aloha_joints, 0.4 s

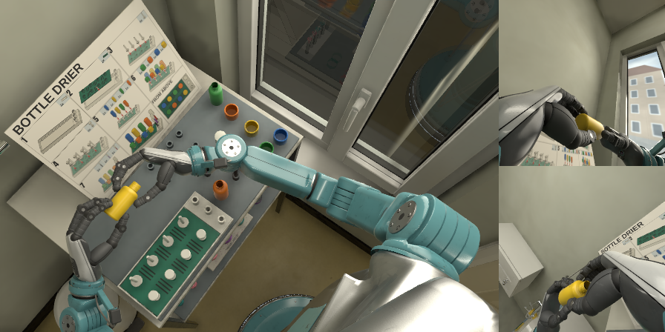R joints 21 19 -13 90 113 -37 -7, 543 -94 233, 7 100 0, 97 -7 25, 36, tips 15 21 125, 21 72 126, 4 72 125. L joints 37 2 -26 58 143 -54 -67, 544 -47 232, -7 -100 2, -71 3 -71, 29, tips 16 -24 124, 21 -67 126, 4 -69 125. Torso joints 317. Base. Camera 216 -3 1035, 18 -31 -93, -85 -53 1
[0.638, 0.039, -0.454, 1.010, 2.490, -0.938, -1.178, 0.30, 0.016, -0.024, 0.124, 0.021, -0.067, 0.126, 0.004, -0.069, 0.125, 0.358, 0.329, -0.230, 1.569, 1.976, -0.644, -0.131, 0.37, 0.015, 0.021, 0.125, 0.021, 0.072, 0.126, 0.004, 0.072, 0.125, 0.317, 0.000, 0.000, 0.000]

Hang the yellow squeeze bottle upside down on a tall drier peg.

[0.615, 0.149, -0.482, 1.143, 2.435, -0.875, -1.085, 0.15, 0.016, -0.032, 0.123, 0.021, -0.062, 0.125, 0.004, -0.066, 0.125, 0.378, 0.460, -0.234, 1.640, 1.927, -0.640, -0.018, 0.50, 0.015, 0.015, 0.125, 0.021, 0.078, 0.126, 0.004, 0.078, 0.126, 0.317, 0.000, 0.000, 0.000]
